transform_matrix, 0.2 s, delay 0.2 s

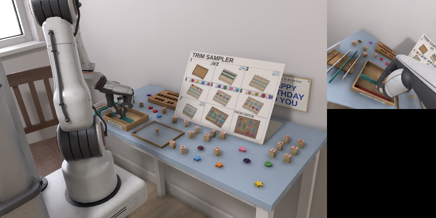R 421 294 41, 4 0 -100, 99 -16 4, 0, tips 22 56 175, 24 75 178, 9 64 89, -14 61 79, -31 60 72. Base. Camera -289 -693 623, 63 64 -43, 68 -73 -8
matrix: 0.159 0.986 0.039 0.421 0.987 -0.159 0.000 0.294 0.006 0.039 -0.999 0.041; gripper: 0.000; thumb: 0.022 0.056 0.175; index: 0.024 0.075 0.178; middle: 0.009 0.064 0.089; ring: -0.014 0.061 0.079; little: -0.031 0.060 0.072
base: 0.000 0.000 0.000

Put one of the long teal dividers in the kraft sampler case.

matrix: 0.158 0.987 0.040 0.421 0.987 -0.158 0.000 0.294 0.006 0.039 -0.999 0.031; thumb: 0.023 0.064 0.173; index: 0.025 0.066 0.175; middle: 0.009 0.064 0.088; ring: -0.015 0.061 0.080
